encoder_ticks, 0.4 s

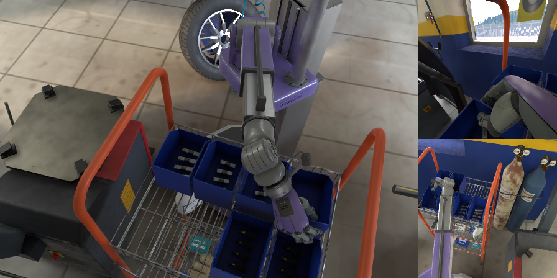R joints -54 106 193 38 -71 10, 355 690 1230, -59 30 -75, 51 86 -6, 21, tips 15 29 121, 21 66 123, 4 65 123, -13 65 120, -28 68 108. Torso joints 688. Camera 733 822 2047, -29 -48 -83, -86 51 0
1429,3258,193,2476,1238,2158,21,15,29,121,21,66,123,4,65,123,-13,65,120,-28,68,108,688

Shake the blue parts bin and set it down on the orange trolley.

1434,3306,209,2470,1197,2185,35,15,21,121,21,74,123,4,74,123,-13,75,120,-27,76,107,688
